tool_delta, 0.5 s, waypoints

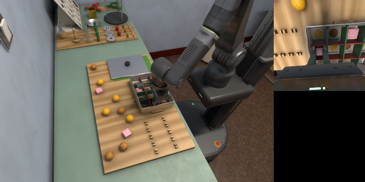R 117 693 507, 0 100 0, -30 0 95, 20. Base. Camera 749, 2 77 64, 100 -3 0

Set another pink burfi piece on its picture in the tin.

R502499461500500499500 B500500500
